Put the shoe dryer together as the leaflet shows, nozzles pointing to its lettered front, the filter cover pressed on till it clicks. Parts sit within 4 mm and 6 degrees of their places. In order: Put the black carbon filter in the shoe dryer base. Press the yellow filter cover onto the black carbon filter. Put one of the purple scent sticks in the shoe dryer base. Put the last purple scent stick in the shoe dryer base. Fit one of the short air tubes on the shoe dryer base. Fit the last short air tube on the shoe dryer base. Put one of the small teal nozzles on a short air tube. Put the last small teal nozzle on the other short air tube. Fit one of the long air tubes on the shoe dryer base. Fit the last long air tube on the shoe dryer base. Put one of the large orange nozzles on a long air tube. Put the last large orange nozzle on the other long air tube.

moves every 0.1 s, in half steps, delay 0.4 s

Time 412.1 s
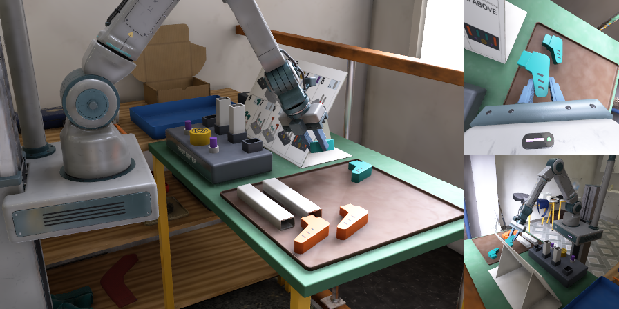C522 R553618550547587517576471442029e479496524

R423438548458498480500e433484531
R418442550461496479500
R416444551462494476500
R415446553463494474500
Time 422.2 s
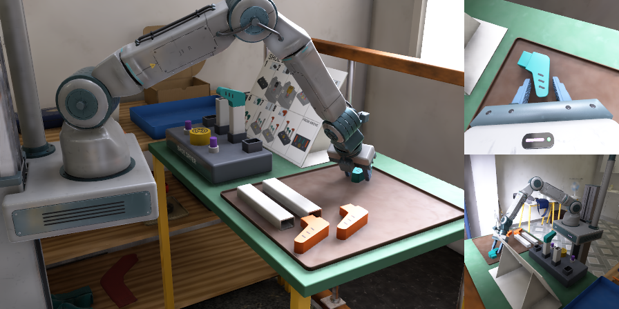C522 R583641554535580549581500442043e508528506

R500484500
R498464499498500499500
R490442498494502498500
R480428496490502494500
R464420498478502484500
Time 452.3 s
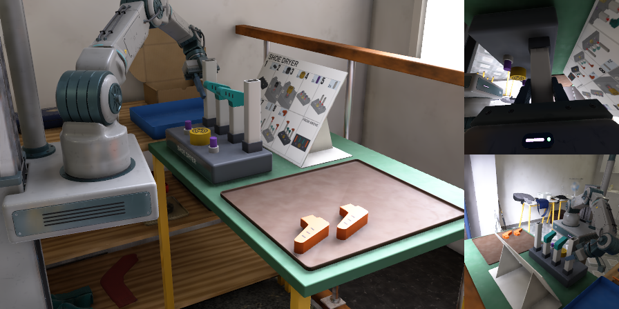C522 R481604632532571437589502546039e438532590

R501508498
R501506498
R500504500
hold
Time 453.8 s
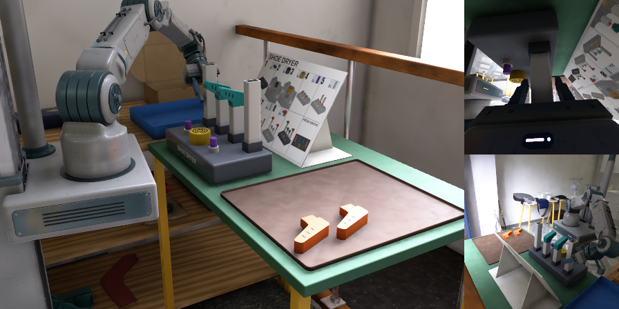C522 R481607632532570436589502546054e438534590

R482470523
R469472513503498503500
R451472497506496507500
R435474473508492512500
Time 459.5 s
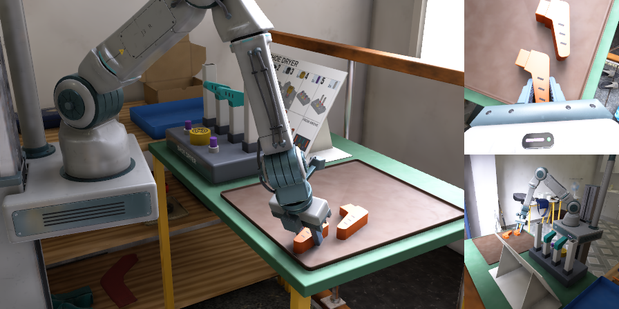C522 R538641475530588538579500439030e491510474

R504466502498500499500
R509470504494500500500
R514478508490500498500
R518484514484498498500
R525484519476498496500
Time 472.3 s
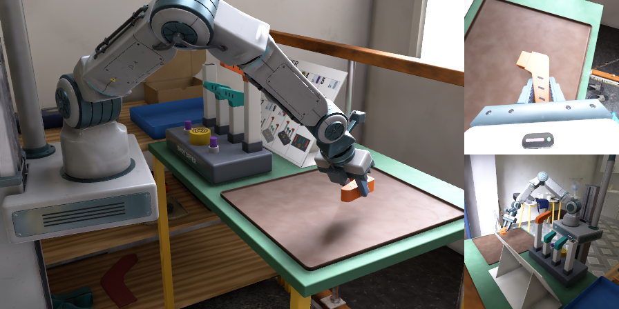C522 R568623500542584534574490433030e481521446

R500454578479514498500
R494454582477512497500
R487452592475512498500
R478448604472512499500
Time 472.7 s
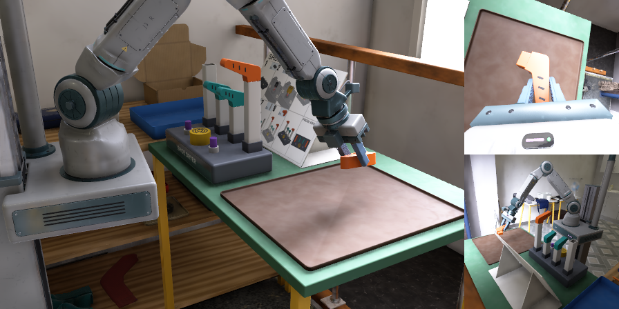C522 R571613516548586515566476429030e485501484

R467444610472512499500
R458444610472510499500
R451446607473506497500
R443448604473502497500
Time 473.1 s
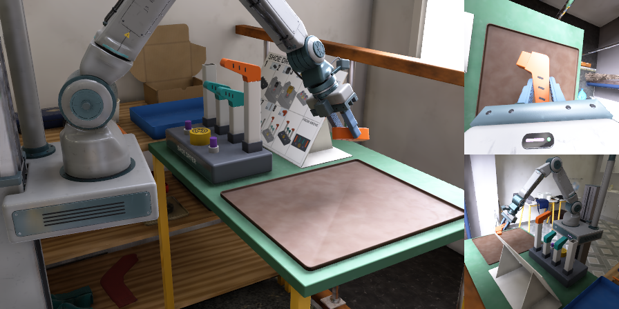C522 R569603534550587495558463428030e479494514

R435448603473500497500
R430448601472498495500e459506561
R423450596473496493500e456506560
R418452592473494493500
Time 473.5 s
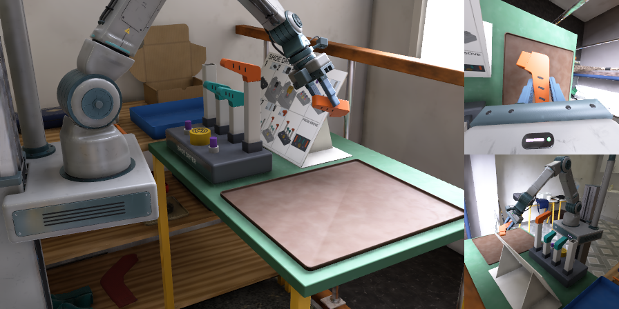C522 R560591557550583475553448434030e470492532

R414454586473492491500
R411456584473490491500
R407456583474488489500
R404456579473486487500
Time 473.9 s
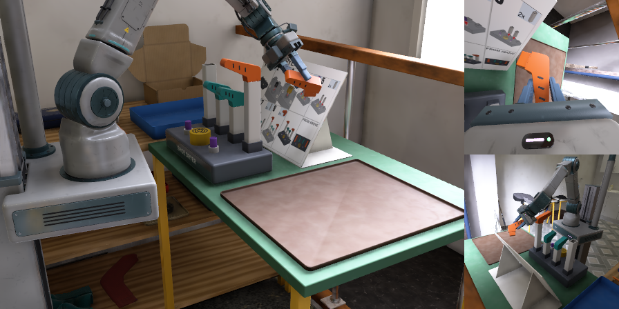C522 R544580578554574460552433447030e461493545

R399458575473484487500
R396460572472484484500
R393464568475484483500
R390468567476482484500
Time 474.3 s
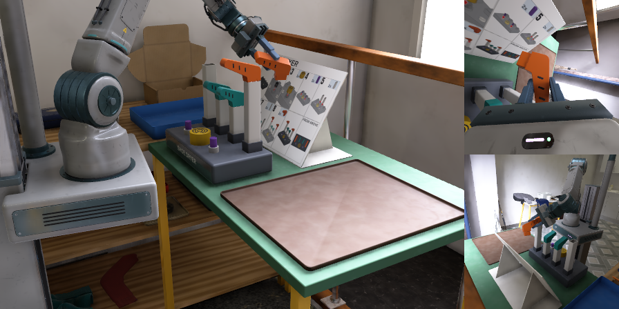C522 R525570596563561452550421465030e452495554

R389472562483482484500
R389476558486482486500
R399486549492484488500
R415496538497488492500
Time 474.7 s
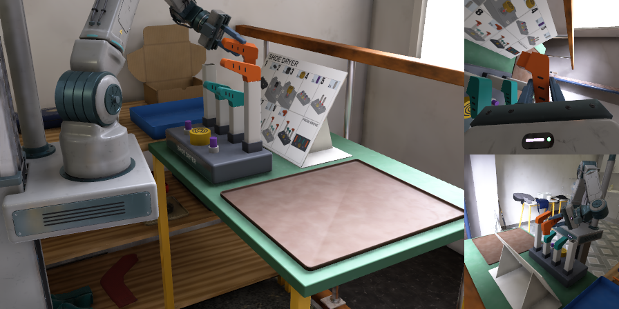C522 R503562612575543450543411488030e441498563

R444508524500492496500
R470516514
R490516504500498500500
R496510500
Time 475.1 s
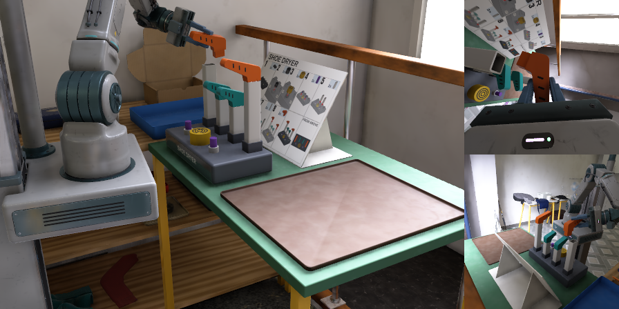C522 R480557624585531457535406501030e430501569

hold
hold
hold
R503502499
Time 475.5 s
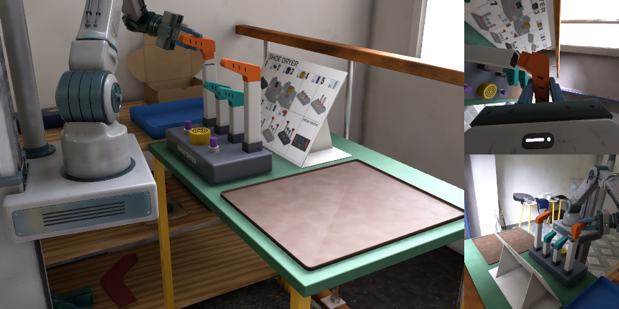C522 R474560627587530460533406502030e426503572

R503506497
R506508496501500503500
R506508496
R503510497501500503500e496500500
R501510498
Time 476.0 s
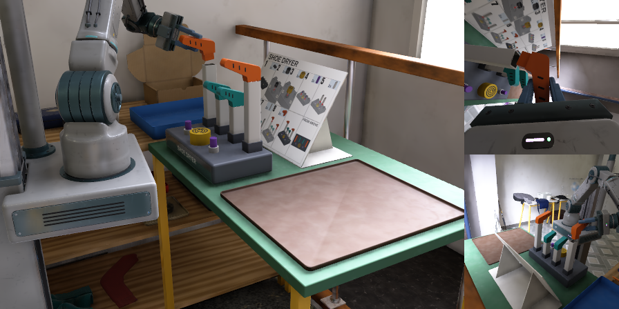C522 R474561626587530460534406502030e426503572

R498508499
R501506498
R501504498497500501500
R498502499493500501500
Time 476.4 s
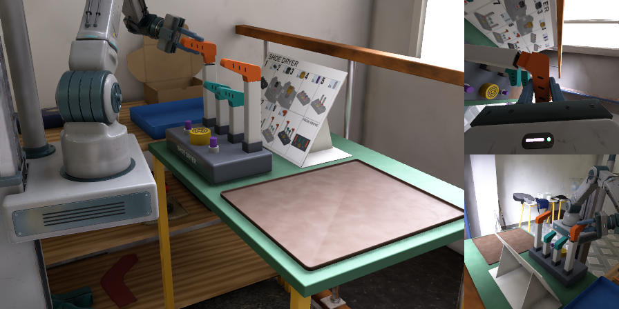C522 R475563626586532460535406501030e426503572

R499500502488500502500
R500500504486500503500
R502500505484500502500
R501502507484500502500
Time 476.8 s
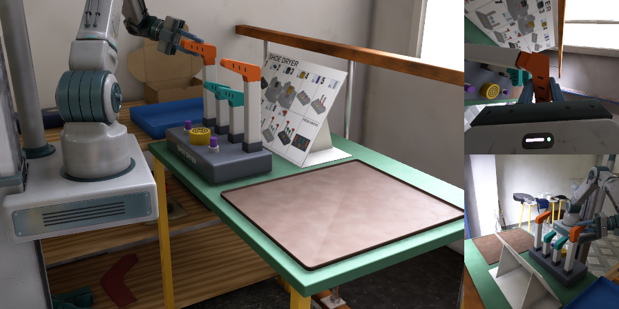C522 R475564626586532460536407503030e426503572

R501504507486500503500
R501504507490500502500
R503506503
R501510503497500501500
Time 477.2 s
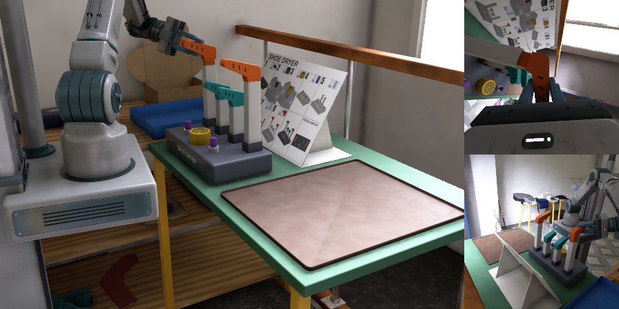C522 R475564627585529456537408513030e426506574

R500510500
R500510500
R500510500
R500510500
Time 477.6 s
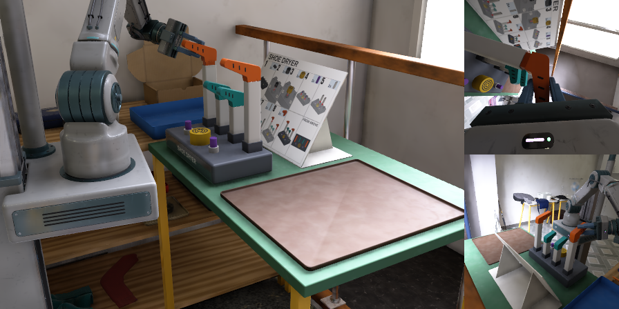C522 R475566628585527455539410518030e426509577

R500508500
R501504498
hold
hold
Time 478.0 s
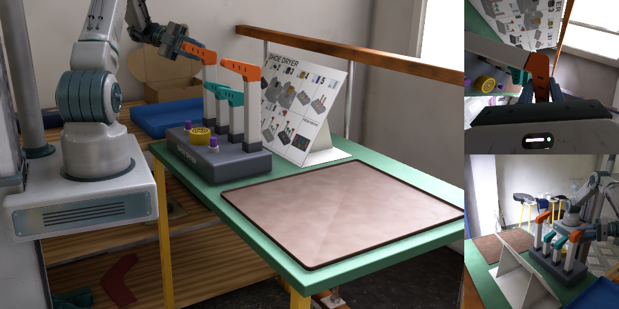C522 R475568628585527455539410519030e426510578

R500500500500500500500
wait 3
R500500500500500500516
hold
hold
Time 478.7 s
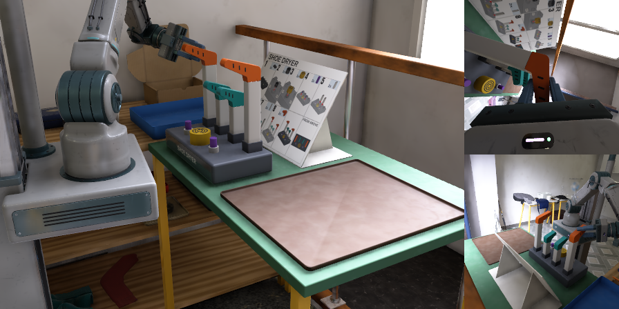C522 R475568628585526454538410519030e426510578

R491496505
R478492512
R467490517
R464490518e467508506
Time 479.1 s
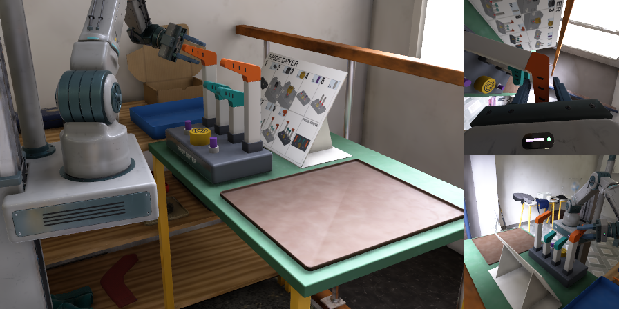C522 R475569628585526454538410519046e426511578

R480492500501498503500e472492495
R503496477500496504500
R518494451
R517490438501502498540
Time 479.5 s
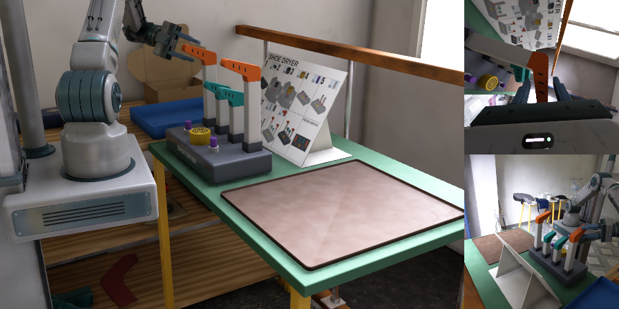C522 R470567631585526454538410519046e424512579

R507492447500502496540
R506494464499502497523
R507498479
R503498488
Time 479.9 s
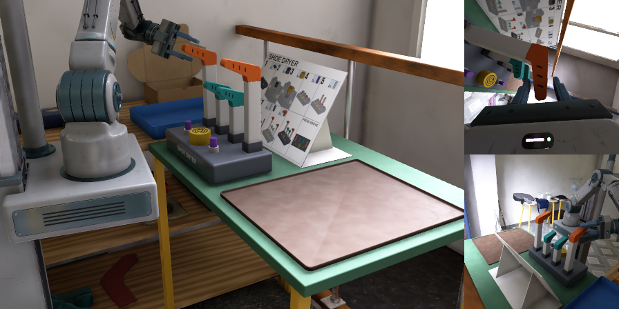C522 R471566625585528456540410519051e422507575

hold
hold
hold
hold
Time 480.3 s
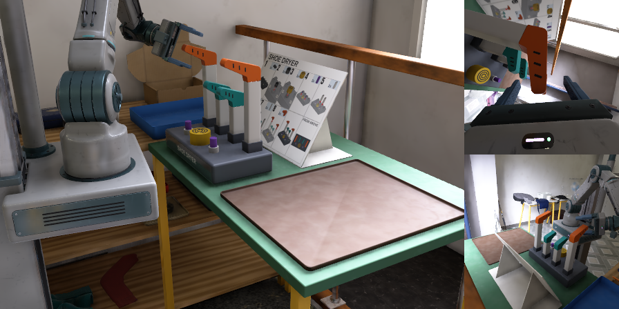C522 R472565618585526455538410519089e423502571

hold
hold
hold
hold
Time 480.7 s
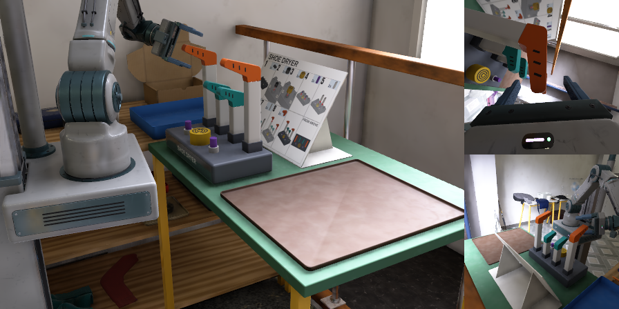C522 R472565617585526455538410519089e423501570

hold
hold
hold
hold
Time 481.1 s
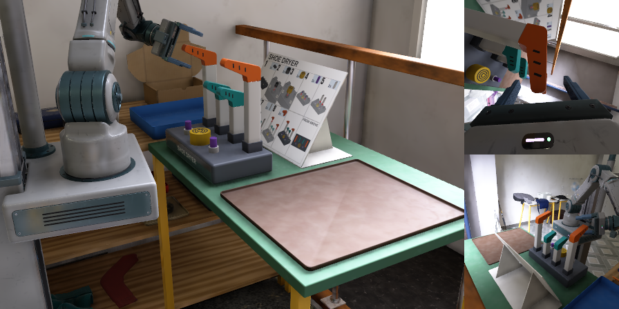C522 R472565617585526455538410519089e423501570

done
